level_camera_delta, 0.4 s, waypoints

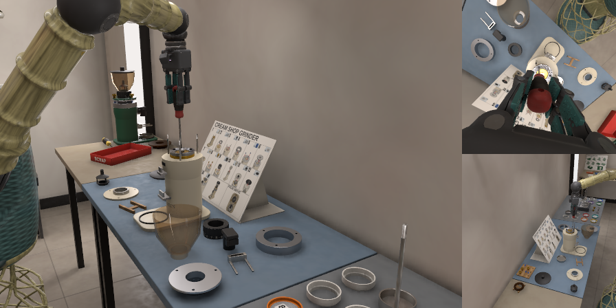R -167 180 1312, 1 100 2, -78 0 63, 31. Base. Camera 594, 0 27 96, 100 1 0

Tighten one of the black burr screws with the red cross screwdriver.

R501498500499396500469 B500500500
